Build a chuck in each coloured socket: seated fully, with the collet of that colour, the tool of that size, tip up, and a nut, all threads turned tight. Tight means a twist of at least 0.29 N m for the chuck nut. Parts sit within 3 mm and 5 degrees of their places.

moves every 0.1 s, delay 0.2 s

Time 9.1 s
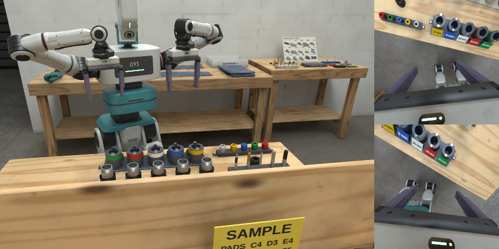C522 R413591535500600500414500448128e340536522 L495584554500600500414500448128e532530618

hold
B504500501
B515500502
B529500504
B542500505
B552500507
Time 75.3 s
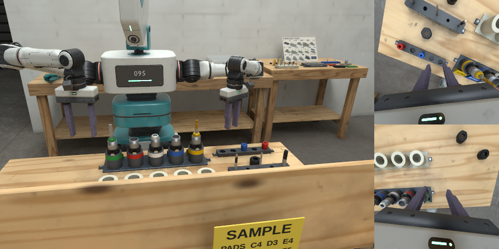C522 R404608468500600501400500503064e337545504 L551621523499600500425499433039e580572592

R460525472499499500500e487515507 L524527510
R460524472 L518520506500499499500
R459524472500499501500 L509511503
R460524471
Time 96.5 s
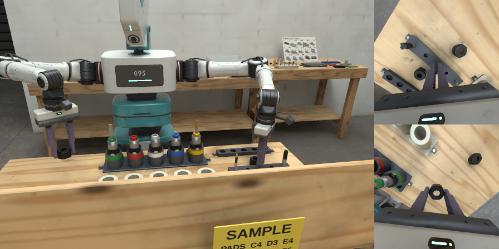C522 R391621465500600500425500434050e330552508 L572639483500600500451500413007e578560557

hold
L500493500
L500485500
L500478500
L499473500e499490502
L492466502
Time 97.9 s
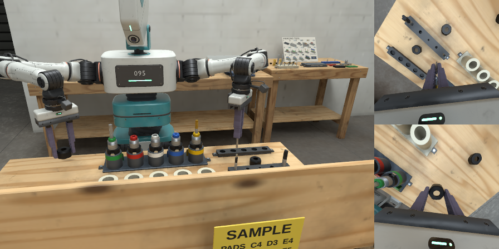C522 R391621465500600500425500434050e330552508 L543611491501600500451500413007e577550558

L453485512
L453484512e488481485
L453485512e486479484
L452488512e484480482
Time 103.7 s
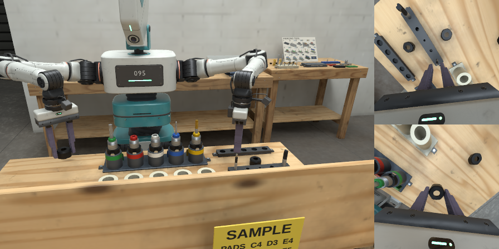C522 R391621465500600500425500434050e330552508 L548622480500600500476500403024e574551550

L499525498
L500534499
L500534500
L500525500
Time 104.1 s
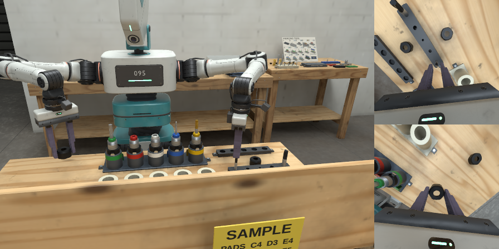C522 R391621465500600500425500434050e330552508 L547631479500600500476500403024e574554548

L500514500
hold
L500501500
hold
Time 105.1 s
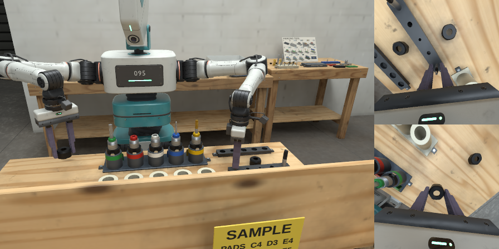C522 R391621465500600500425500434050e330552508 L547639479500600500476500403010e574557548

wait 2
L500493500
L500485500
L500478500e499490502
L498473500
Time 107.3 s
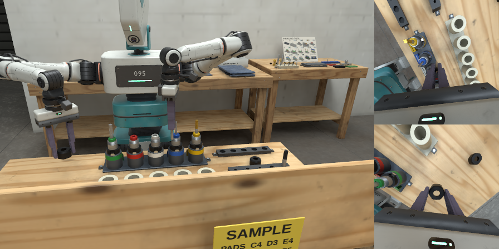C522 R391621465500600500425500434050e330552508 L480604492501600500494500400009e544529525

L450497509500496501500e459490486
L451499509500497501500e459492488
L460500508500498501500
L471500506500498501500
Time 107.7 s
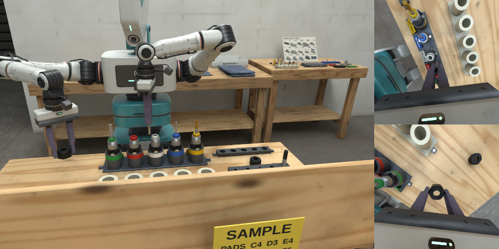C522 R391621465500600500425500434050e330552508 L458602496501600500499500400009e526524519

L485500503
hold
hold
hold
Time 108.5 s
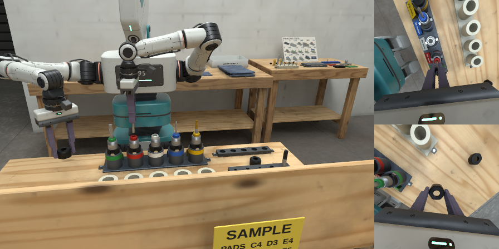C522 R391621465500600500425500434050e330552508 L447603498500600500501500400009e519524516

L500502500
hold
hold
L500504500
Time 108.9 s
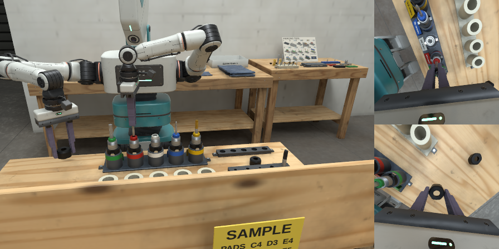C522 R391621465500600500425500434050e330552508 L447605498500600500501500400009e519525516

L500509500
L500510500
L500511500
L500515500
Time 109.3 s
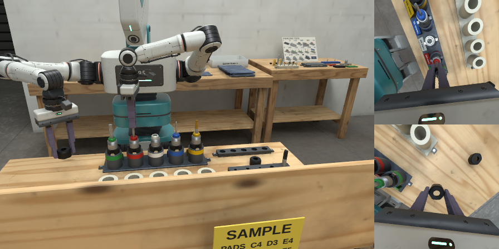C522 R391621465500600500425500434050e330552508 L447608498500600500501500400009e519526515

L501519500
L500517500
L500512500
hold
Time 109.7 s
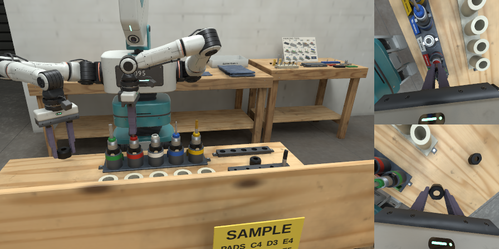C522 R391621465500600500425500434050e330552508 L447616498500600500501500400009e518529513

L500501501
hold
hold
L500501500500500500514
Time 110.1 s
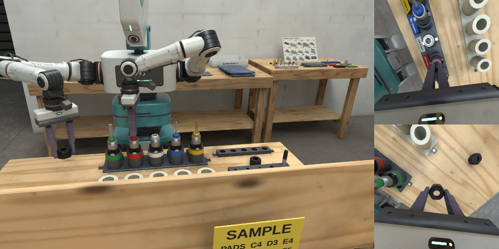C522 R391621465500600500425500434050e330552508 L447617498500600500501500400009e518529513

L500499500
L500490500
L500479500
L500469500e502486509
L501464500500499500500e502484511
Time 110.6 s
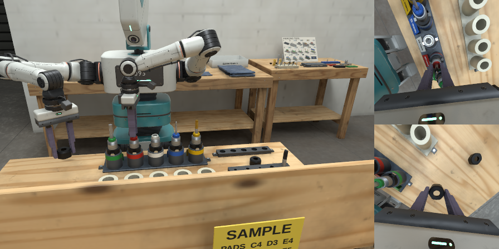C522 R391621465500600500425500434050e330552508 L447614498500600500501500400023e518528514

L507465498500492500500
L516471495501485500500
L530489491501482500500
L541507488500483499500
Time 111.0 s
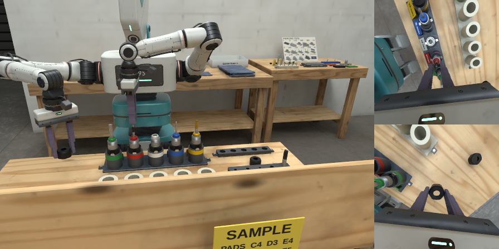C522 R391621465500600500425500434050e330552508 L449599497499600500510500400023e522521519

L546515486500483499500
L547517486500483500540e533507512
L547518485500483500540
L547517485500483499540
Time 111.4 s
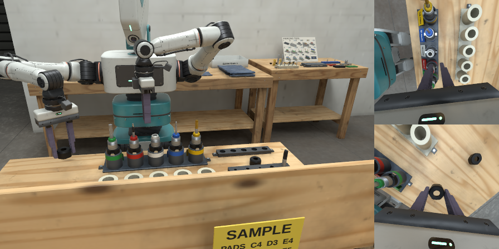C522 R391621465500600500425500434050e330552508 L467601492500600500536500407023e537524524

L546517486500483499534
L546517486500483500500
L547517485500483500500
L547517485500483499500e520510512
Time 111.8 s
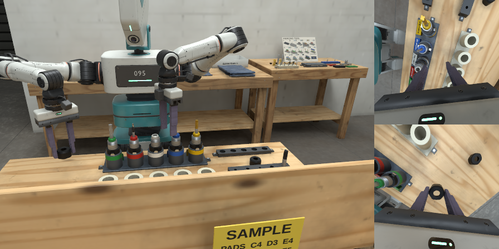C522 R391621465500600500425500434050e330552508 L488609485499600500559501419063e550530529

L546518486500483499500e517509512
L546517485499483499500
L547517485499484499500
L546517485500483499500e517520507
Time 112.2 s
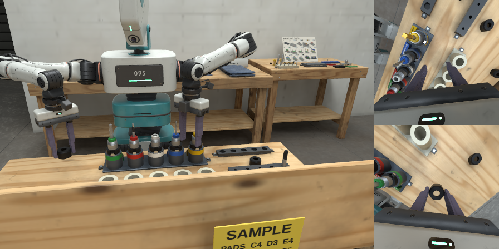C522 R391621465500600500425500434050e330553508 L508617479499600500578501438065e558535534

L546517486500483500500e515521506
L547517486500483500500
L547517485500483499500e510518504
L546517485499483499500e509521501
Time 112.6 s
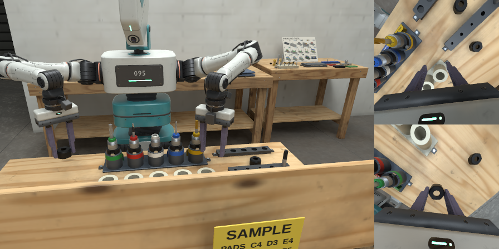C522 R391621465500600500425500434050e330553508 L529625472499600500592501460065e565543537

L546518486499483499500e506517500
L546517485499483499500e502513497
L546517485500484499500e499512494
L543517487500485500500e497511491
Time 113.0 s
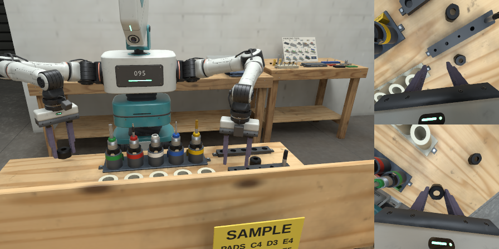C522 R391621465500600500425500434050e330552508 L547632467499600500598501482065e567550537

L533515489499487500500
L523512492499490499500
L512507496
L503502499500498499500
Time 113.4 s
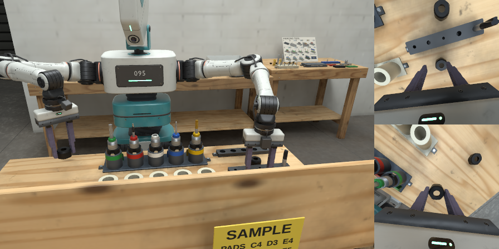C522 R391621465500600500425500434050e330552508 L567640461499600500600501507065e566556533

hold
hold
R508493507500496500500 L500500498
R516486514500492500500 L500502497
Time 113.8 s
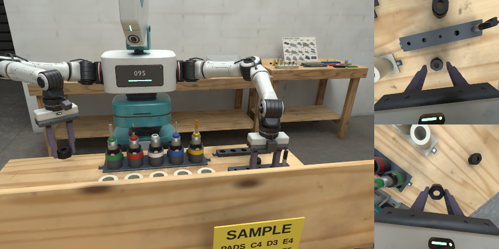C522 R391621465500600500425500434050e330552508 L568641460500600500599500511065e566556533

R523479520500488500500 L500510498
R527475523500486500500 L500517499
R529474525500485500500 L500520500
R530474526500484500500 L500518500
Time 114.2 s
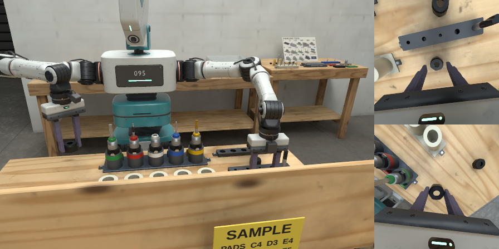C522 R399614472500600500435500424050e333548506 L569644459500600500599500511065e565558531

R530475526501484500500e517481493 L500512500
R530476526501484500500 L500506500499500500460
R531481527501485499500 L500503501500500500460
R531488527500486499500 L501501501500500500460
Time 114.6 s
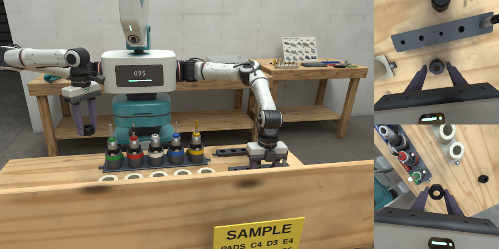C522 R412603483499600500455500411050e341541502 L568650459500600500599500511065e565561531

R526494522500488500500
R519498516501492500500
R510500508501496499500 L500500499500500500460
R502500503 L499500499500500500490
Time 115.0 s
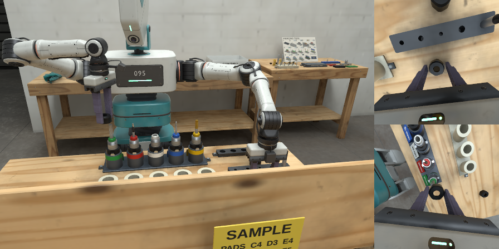C522 R424598493499600500473500404050e351537498 L569651459500600500599500511049e565561531

L499500500500500500490
L500500500500500500490
hold
hold
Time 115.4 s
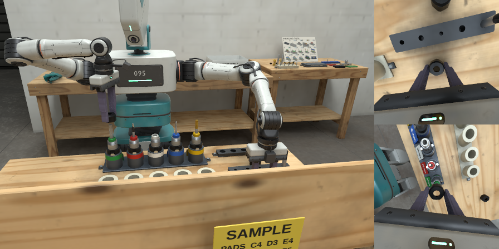C522 R426598495500600500475501403050e351537498 L568651459500600500599500511049e565561531

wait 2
R501506499e502499500
R502514499e503502498
R501520500e500506497
R500524500
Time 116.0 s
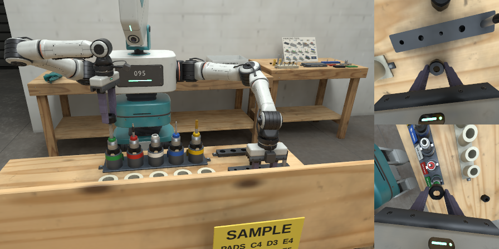C522 R426601495500600501475501403050e351537498 L569651459500600500599500511049e565561531

R500529500
R500533500
R500529500
R500521500
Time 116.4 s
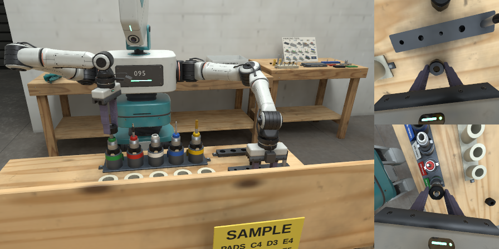C522 R426614495500600501475501403050e351543495 L569651459500600500599500511049e565561531

R500514500
R500509500
hold
L500500500
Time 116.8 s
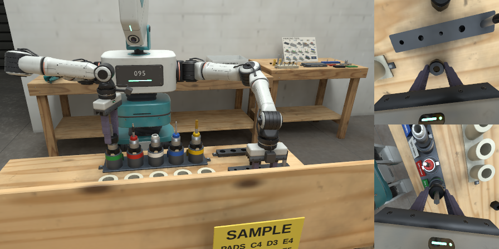C522 R426621495500600500475500403050e351546494 L569651459500600500599500511049e565561531

R501503500500500500500
hold
R501503499500503500500e502497500 L500499500
R501503499500522500500e502494501 L500496500
R501503499500543500500 L500490500500499500500
R501503499500552500500 L496478502500494500500
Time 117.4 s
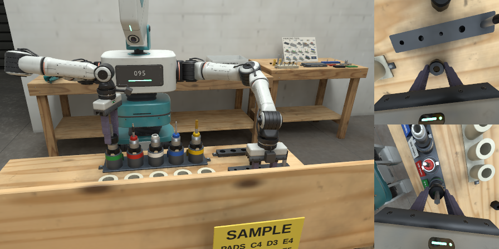C522 R426621495500600500469500405050e351545495 L568650459500600500599500511049e565560531

R501503499500553500500e503491502 L490466505500488500500
R501503499500554500500 L478465512500485500500
R501503499500554500500 L467470519501483500500e509487518
R501503499500554500500e503490503 L461474522501483501500
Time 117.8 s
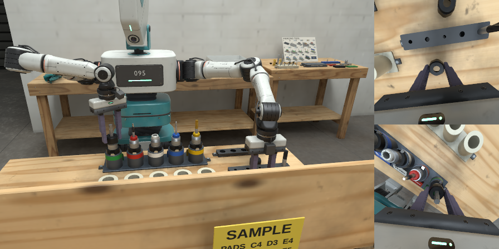C522 R426621495500600500412500453050e352541495 L565639461500600499597500523049e567554536

R501503499500554500500 L459475523501483501500
R501503499500554500500 L459476524501483501500
R501503499500554500500e503490503 L459476523501483501500
R501503499500554500500 L459476523501483501500
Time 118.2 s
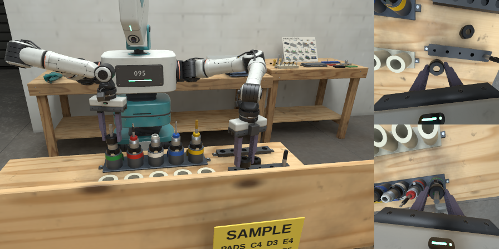C522 R426621495500600500405500532050e353537497 L548628471501600500588500547049e570549543

R501503499500554500500e504489504 L459476523501483500500
R501503499500553499500 L459476523501483500500
R501503499500553500500e505488505 L459476523500484501500e493481501
R501503499500554500500 L458475523500484501500
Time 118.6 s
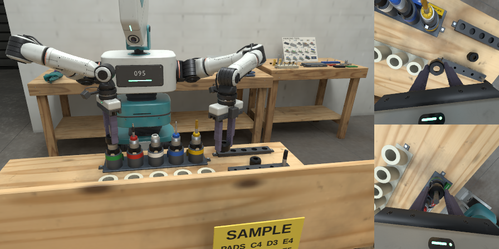C522 R426621495500600500458500591050e354533499 L530617482501600500573500568049e569542545

R501503499499554500500 L458476523501483501500
R501503499499554500500e506487505 L459476523501483501500
R501503499499554500500 L459477523501483501500
R501503499499554500500e508485507 L458481523501483500500
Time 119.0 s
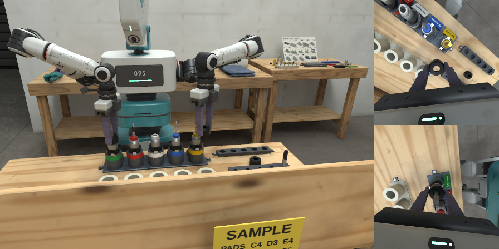C522 R426621495500600500536500593050e356527501 L512606492500600500553500585049e564533545

R501503499499554500500 L458486523501484500500
R501503499499554500500e510483509 L465493520500487501500
R501503499499554500500 L475498514500490501500
R501503499500553500500 L487500507501494501500
